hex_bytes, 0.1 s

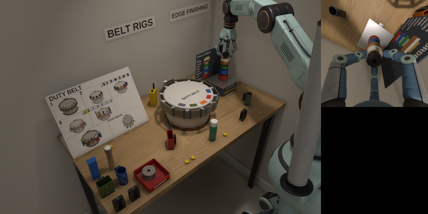R 342 593 1300, -1 100 0, -64 -1 77, 44, tips 0 -30 146, 26 15 146, -26 15 146. Camera 832, -3 59 81, 100 4 0

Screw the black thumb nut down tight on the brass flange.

8058027FF7FE80456AAF5800800800800800800800800800
